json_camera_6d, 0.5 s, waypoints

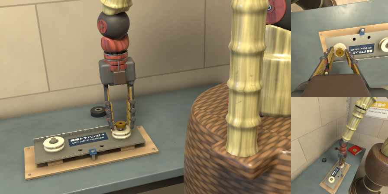R -70 66 1064, 4 91 40, -97 13 -19, 40. Camera 557, -5 -92 -39
{"arm": {"position": [-0.070, 0.066, 1.064], "rotation": [0.223, 0.384, -0.896, -0.974, 0.126, -0.188], "gripper": 0.040}}

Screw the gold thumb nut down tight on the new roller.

{"arm": {"position": [-0.070, 0.066, 1.063], "rotation": [0.542, 0.314, -0.779, -0.839, 0.249, -0.483], "gripper": 0.001}}
